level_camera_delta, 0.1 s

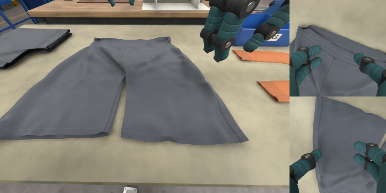R 134 70 152, -7 100 -2, -95 -7 -31, 54, tips 0 -36 146, 12 35 147, -12 35 146. L -83 79 509, -12 98 14, 95 7 30, 54, tips 0 36 146, 12 -35 147, -12 -35 147. Base. Head 12 52. Camera 232, 0 79 62, 100 0 0

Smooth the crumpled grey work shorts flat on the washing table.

R500500500500500500501t500500500i500500500m500500500 L500500500500500500501m500500500 B496510436
